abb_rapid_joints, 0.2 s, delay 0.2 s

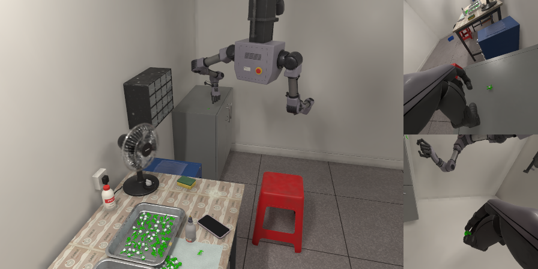R joints 8 3 76 116 -70 -148, 521 -28 931, 75 64 -14, -35 58 74, 8, tips 14 34 125, 21 57 127, 5 55 125, -12 42 58, -28 39 52. L joints -29 68 101 88 -87 -125, 198 526 851, 0 11 -99, 67 74 8, 18, tips 16 -24 108, 23 -69 110, 5 -44 74, -11 -40 66, -27 -38 60. Torso joints 524. Base. Camera -1849 -970 1797, 70 56 -45, 62 -79 -2
T_ROB_R: MoveAbsJ [8.5,2.8,75.8,115.7,-69.7,-148.1], vmax, fine, tool0;
T_ROB_R: g_MoveTo 7.5;
T_ROB_R: Set_thumb [14.4,33.8,124.6];
T_ROB_R: Set_index [21.3,57.4,126.5];
T_ROB_R: Set_middle [5.0,55.2,125.1];
T_ROB_R: Set_ring [-11.6,41.9,57.8];
T_ROB_R: Set_little [-27.6,39.5,52.4];
T_ROB_L: MoveAbsJ [-28.9,67.5,101.0,87.7,-87.2,-125.4], vmax, fine, tool0;
T_ROB_L: g_MoveTo 18.0;
T_ROB_L: Set_thumb [15.7,-23.6,108.5];
T_ROB_L: Set_index [22.9,-69.2,109.9];
T_ROB_L: Set_middle [5.0,-43.8,74.3];
T_ROB_L: Set_ring [-11.3,-39.9,66.4];
T_ROB_L: Set_little [-27.0,-37.6,59.9];
Set_torso [523.8];
Set_base [0.0,0.0,0.0];

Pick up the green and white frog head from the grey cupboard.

T_ROB_R: MoveAbsJ [7.4,2.1,76.5,123.0,-70.1,-159.2], vmax, fine, tool0;
T_ROB_R: g_MoveTo 0.0;
T_ROB_R: Set_thumb [16.4,42.7,122.3];
T_ROB_R: Set_index [20.3,51.4,124.7];
T_ROB_R: Set_middle [5.0,52.3,123.6];
T_ROB_R: Set_ring [-11.5,42.0,57.7];
T_ROB_R: Set_little [-27.3,39.6,52.3];
T_ROB_L: MoveAbsJ [-32.1,71.4,99.4,93.9,-86.8,-136.5], vmax, fine, tool0;
T_ROB_L: g_MoveTo 17.7;
T_ROB_L: Set_thumb [15.2,-23.5,107.8];
T_ROB_L: Set_index [23.0,-69.3,109.2];
T_ROB_L: Set_middle [5.0,-43.8,74.6];
T_ROB_L: Set_ring [-11.1,-39.9,66.0];
T_ROB_L: Set_little [-27.0,-37.6,60.1];
